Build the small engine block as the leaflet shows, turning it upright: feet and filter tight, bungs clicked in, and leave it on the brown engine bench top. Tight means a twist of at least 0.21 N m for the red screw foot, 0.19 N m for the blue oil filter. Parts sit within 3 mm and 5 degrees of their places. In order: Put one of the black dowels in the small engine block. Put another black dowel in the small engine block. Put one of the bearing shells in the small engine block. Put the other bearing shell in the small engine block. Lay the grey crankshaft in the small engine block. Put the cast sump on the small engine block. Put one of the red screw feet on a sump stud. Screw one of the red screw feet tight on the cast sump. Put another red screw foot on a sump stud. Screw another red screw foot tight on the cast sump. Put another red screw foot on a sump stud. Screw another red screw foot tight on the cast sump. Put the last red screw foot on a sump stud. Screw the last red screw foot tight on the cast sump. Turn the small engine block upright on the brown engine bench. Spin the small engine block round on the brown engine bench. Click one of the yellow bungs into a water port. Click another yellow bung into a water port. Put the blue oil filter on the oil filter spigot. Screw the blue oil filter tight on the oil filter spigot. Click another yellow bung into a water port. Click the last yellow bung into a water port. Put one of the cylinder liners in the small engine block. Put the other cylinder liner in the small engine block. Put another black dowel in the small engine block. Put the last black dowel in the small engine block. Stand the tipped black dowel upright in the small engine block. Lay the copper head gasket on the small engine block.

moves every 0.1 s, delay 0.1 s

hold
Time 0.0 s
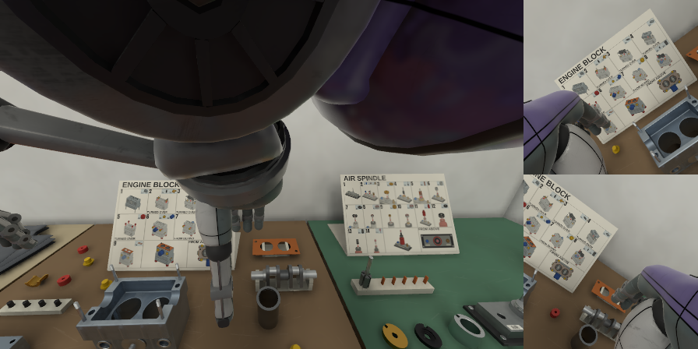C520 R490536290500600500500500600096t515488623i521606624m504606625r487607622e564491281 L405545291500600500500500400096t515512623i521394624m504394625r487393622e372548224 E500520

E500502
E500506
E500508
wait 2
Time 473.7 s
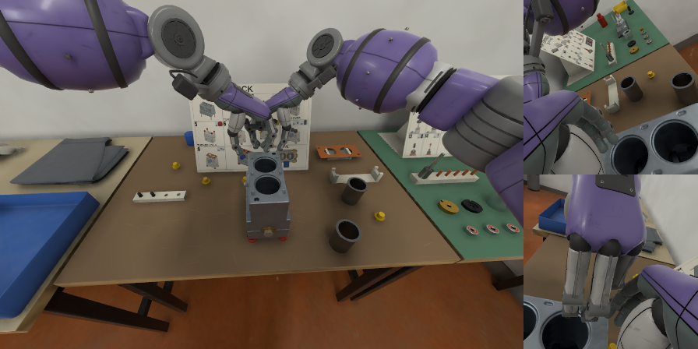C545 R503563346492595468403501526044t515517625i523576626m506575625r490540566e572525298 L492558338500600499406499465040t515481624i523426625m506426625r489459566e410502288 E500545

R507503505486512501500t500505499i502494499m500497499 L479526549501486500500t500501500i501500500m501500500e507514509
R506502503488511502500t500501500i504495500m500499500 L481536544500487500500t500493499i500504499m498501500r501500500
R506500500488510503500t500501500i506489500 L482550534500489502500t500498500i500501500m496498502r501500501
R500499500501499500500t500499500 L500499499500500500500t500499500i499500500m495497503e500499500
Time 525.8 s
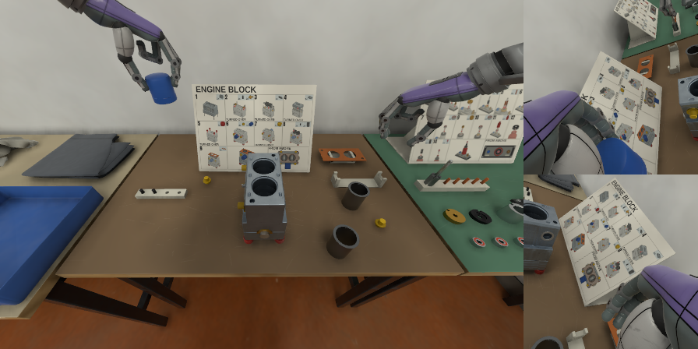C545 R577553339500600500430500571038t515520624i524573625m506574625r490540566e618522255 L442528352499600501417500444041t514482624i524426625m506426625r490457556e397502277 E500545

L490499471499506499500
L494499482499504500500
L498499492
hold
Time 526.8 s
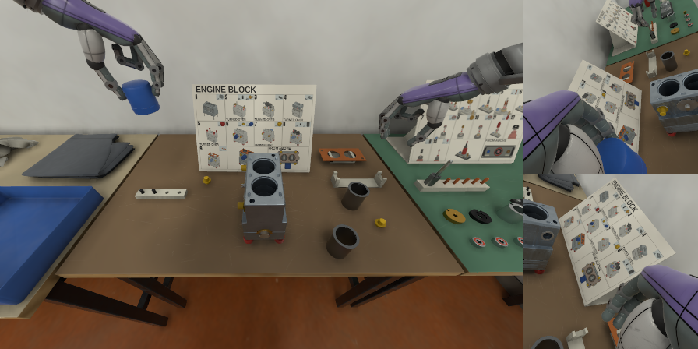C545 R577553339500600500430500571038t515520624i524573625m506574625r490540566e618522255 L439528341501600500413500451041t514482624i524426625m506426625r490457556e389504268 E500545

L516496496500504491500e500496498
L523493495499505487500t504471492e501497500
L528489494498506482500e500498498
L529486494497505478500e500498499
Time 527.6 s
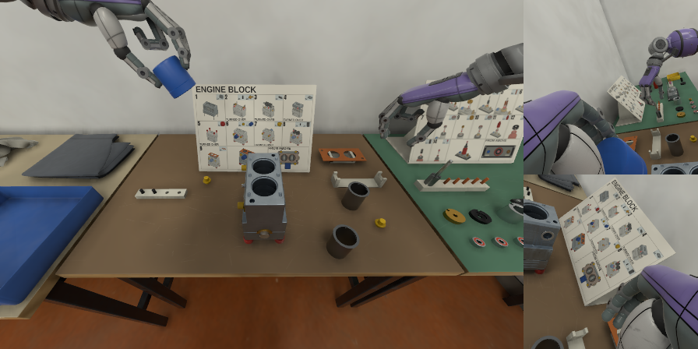C545 R577553339500600500430500571038t515520624i524573625m506574625r490540566e618522255 L459517337551586494421543457041t516482624i524426625m506426625r490457556e388502267 E500545

L508477509498491474500e494504493
L503480511499491478500e495504495
L499485512500491482500e495505495
L498490510500493487500e496505496
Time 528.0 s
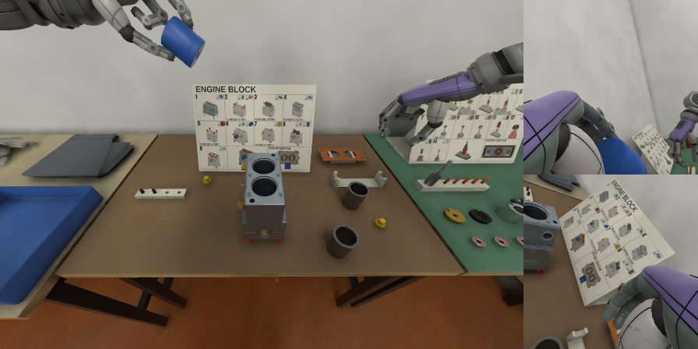C545 R577553339500600500430500571038t515520624i524573625m506574625r490540566e618522255 L463506343580560501449568447041t516482624i524426625m506426625r490457556e386504263 E500545

L498494507500495491500e498502498
L499497504500497495500
L499499501
hold
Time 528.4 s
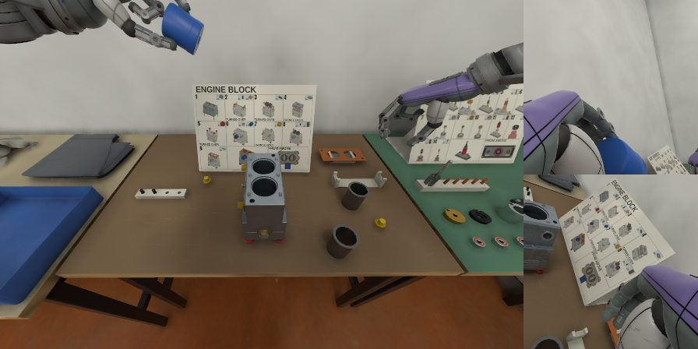C545 R577553339500600500430500571038t515520624i524573625m506574625r490540566e618522255 L463504345584553505458572444041t516482624i524426625m506426625r490457556e385505263 E500545

hold
hold
L501499500499499498500
L501499501498498495500
L501500502495497491500e495514499
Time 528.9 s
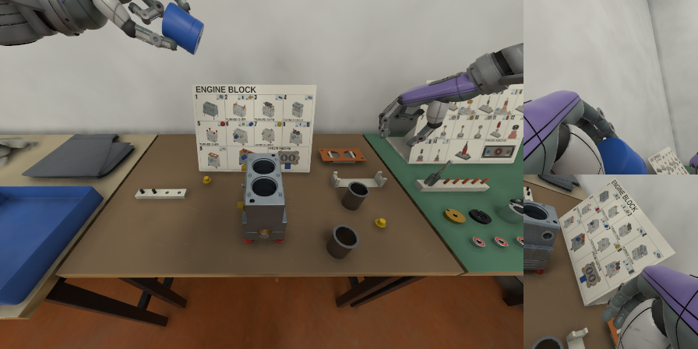C545 R577553339500600500430500571038t515520624i524573625m506574625r490540566e618522255 L463504345586551506461572443041t516482624i524426625m506426625r490457556e384506263 E500545

L501500503493495488500
L501500503492494486500
L500501503491493486500
L499503503489493486500
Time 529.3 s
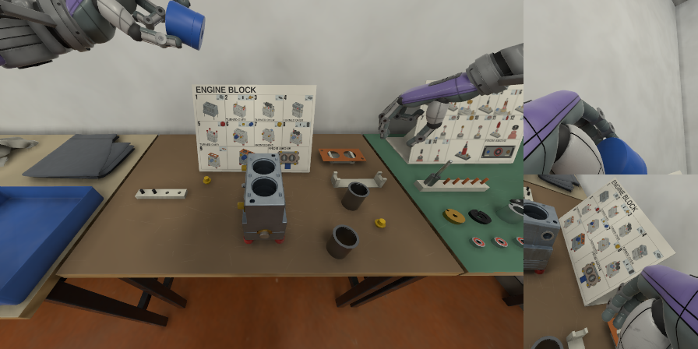C545 R577553339500600500430500571038t515520624i524573625m506574625r490540566e618522255 L464504346593537508477571433041t516482624i524426625m506426625r490457556e383511262 E500545

L497505503488493487500
L496507503487493488500t501471492m500513496
L495509502487493489500
L494512501486492489500
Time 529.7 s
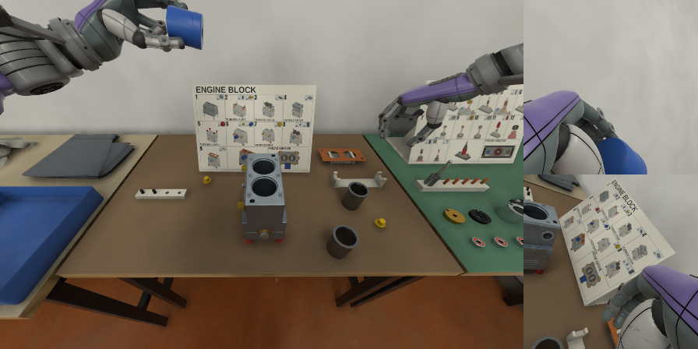C545 R577553339500600500430500571038t515520624i524573625m506574625r490540566e618522255 L463505348597521513497560420041t515482624i524426625m506426625r490457556e380517259 E500545

L493514502485492491500
L491516507486491494500
L488518513486490497500
L485520516485488499500
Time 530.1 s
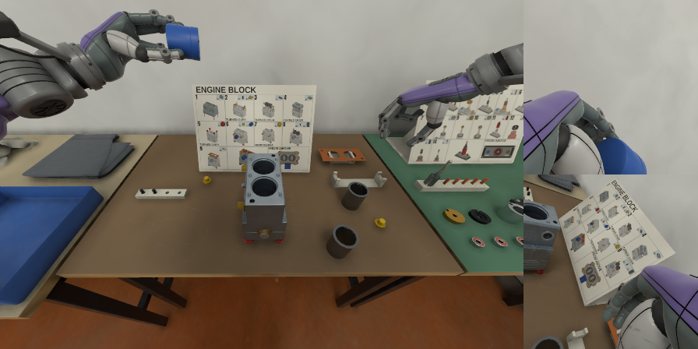C545 R577553339500600500430500571038t515520624i524573625m506574625r490540566e618522255 L459512350597513522515541410041t514482624i524426625m506426625r490457556e378522256 E500545

L484520517486488500500
L484522515486488501500
L483524514485488502500
L483526510484489502500
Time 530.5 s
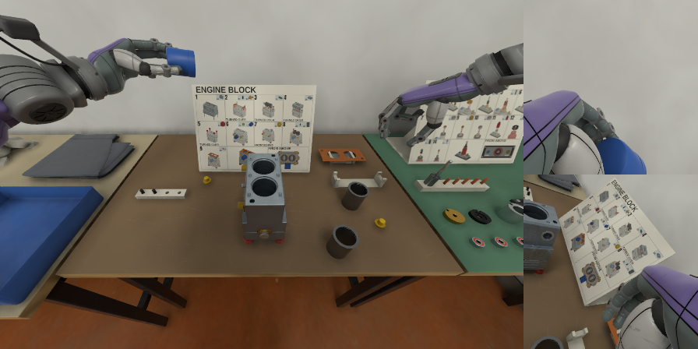C545 R577553339500600500430500571038t515520624i524573625m506574625r490540566e618522255 L451523359591521536533518407041t514482624i524426625m506426625r490457556e377523255 E500545

L482526508484490502500
L482528506484490502500t504471492
L483528504484490502500
L484529500484490503500
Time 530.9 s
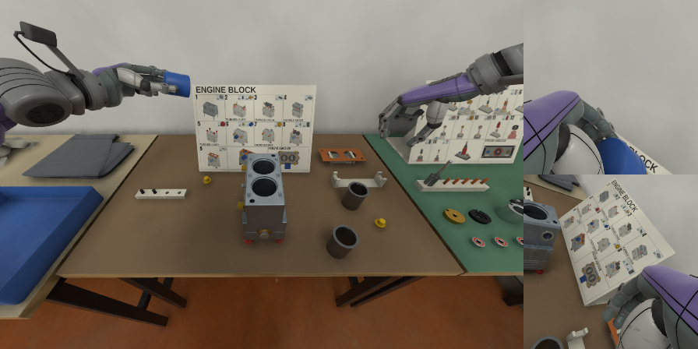C545 R577553339500600500430500571038t515520624i524573625m506574625r490540566e618522255 L443535362584533543546498411041t515482624i524426625m506426625r490457556e377522254 E500545

L485527498485492503500
L491517498490495502500
hold
hold
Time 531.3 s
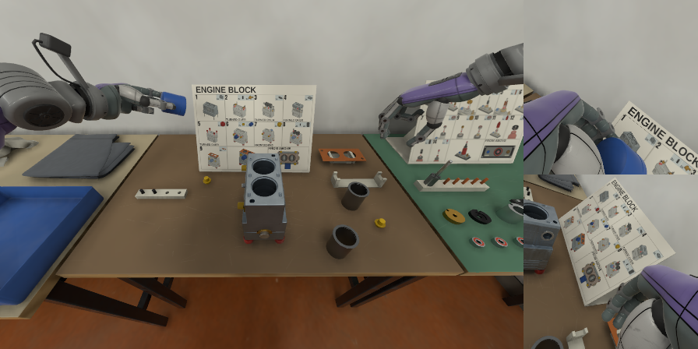C545 R577553339500600500430500571038t515520624i524573625m506574625r490540566e618522255 L439543361580541544553486416041t515482624i524426625m506426625r490457556e377522254 E500545

hold
L500500500
hold
hold
L499500501
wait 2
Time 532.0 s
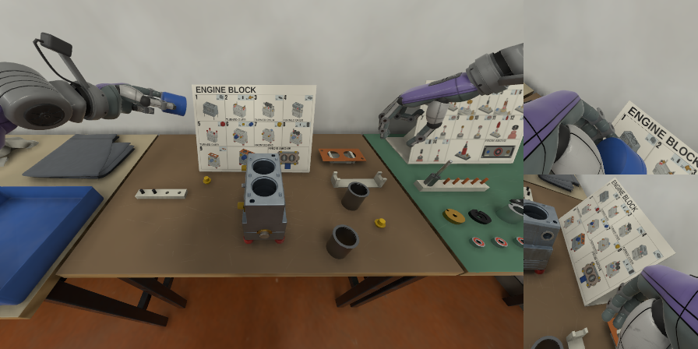C545 R577553339500600500430500571038t515520624i524573625m506574625r490540566e618522255 L439543361580541544553487416041t515482624i524426625m506426625r490457556e377522254 E500545

hold
L497510495493498498500
L494521491486496496500
L495525488483496493500
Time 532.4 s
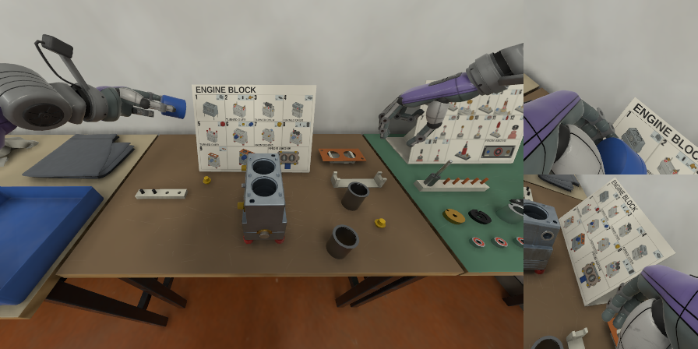C545 R577553339500600500430500571038t515520624i524573625m506574625r490540566e618522255 L438546360580543543554480419041t515482624i524426625m506426625r490457556e377523254 E500545

L498524486483497491500
L500522484483499491500
L501519483484499491500
L502518482484499490500
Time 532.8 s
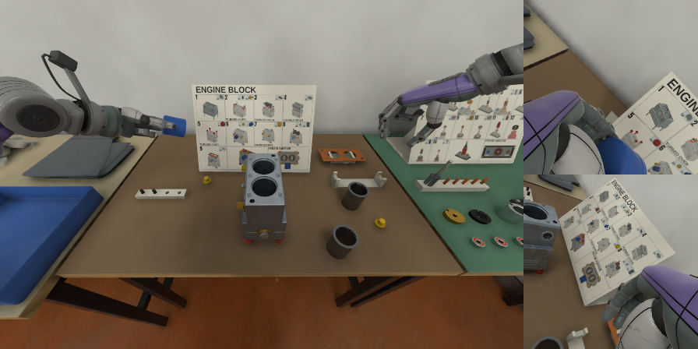C545 R577553339500600500430500571038t515520624i524573625m506574625r490540566e618522255 L437556354584542535553454429041t515482624i524426626m506426625r490457556e376524252 E500545

L503517480484500490500
L504515479484501490500
L505513479484501490500
L506511478484501489500
